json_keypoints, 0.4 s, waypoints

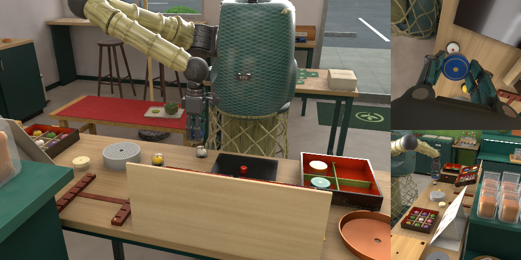R 491 -120 942, -1 -1 -100, 100 3 -1, 55. Base. Camera 1548 201 1460, -87 -27 -42, -29 96 -1
{"arm": {"points": [492.0, -118.1, 1062.0, 453.9, -120.7, 942.3, 528.5, -118.7, 941.7]}, "base": [0.0, 0.0, 0.000]}

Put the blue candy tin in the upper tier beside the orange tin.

{"arm": {"points": [496.2, 27.1, 1063.7, 459.9, 25.9, 943.9, 530.8, 27.8, 943.5]}}
